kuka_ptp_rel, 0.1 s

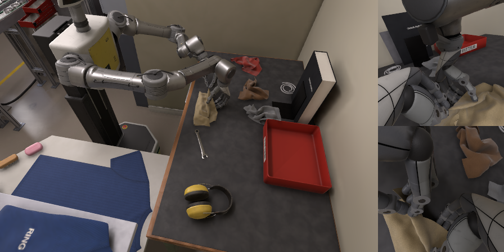R joints 88 20 -78 57 95 -85 21, 709 -20 956, -54 -29 -79, 66 44 -61, 41, tips 14 22 134, 25 79 135, 6 80 135, -11 80 131. L joints 54 43 -49 115 43 -69 74, 677 52 1009, 0 -41 -91, -99 12 -6, 0, tips 18 -46 133, 25 -57 135, 7 -58 135, -11 -54 131. Torso joints 718. Base. Camera 775 -879 1820, -14 61 -78, 98 22 -1

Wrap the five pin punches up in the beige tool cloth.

R: PTP_REL {A1 0.11, A2 -0.17, A3 0.05, A4 -0.16, A5 0.02, A6 -0.09, A7 0.03}
R: GRIP(43.5)
R: SET_thumb({thumb_x 0.0, thumb_y -2.6, thumb_z -0.1})
R: SET_index({index_x 0.0, index_y 1.3, index_z 0.2})
R: SET_middle({middle_x 0.0, middle_y 2.1, middle_z 0.0})
R: SET_ring({ring_x 0.0, ring_y 2.0, ring_z 0.0})
